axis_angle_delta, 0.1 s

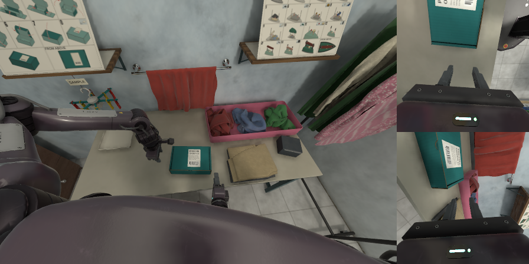R 327 -41 161, 91 14 -38, 37 6 93, 30. L 385 271 184, 3 1 -100, -99 -16 -3, 47. Base. Head 10 55. Camera 125 14 837, 56 10 -82, 17 -99 0

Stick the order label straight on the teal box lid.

done
